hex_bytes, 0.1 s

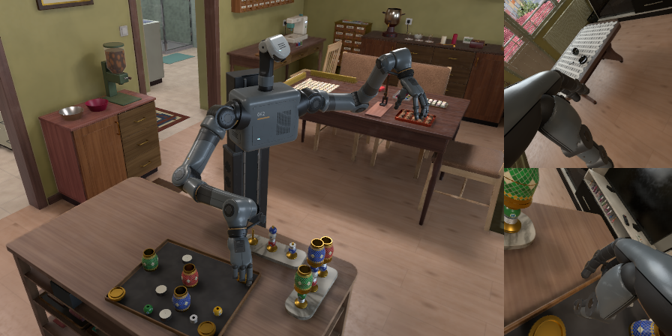R -8 930 942, 0 100 1, 12 1 -99, 20, tips 17 21 124, 26 71 124, 6 43 75, -13 40 66. L 653 575 1534, 0 100 0, -49 0 87, 96, tips 17 13 122, 29 -106 123, 6 -107 125, -18 -107 121. Camera 1020, 1 49 87, 100 -2 0

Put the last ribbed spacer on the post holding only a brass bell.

70589282380980483CC8D800800800800800800800800800800800800800800800800800800000800800800800800800800800800800800800
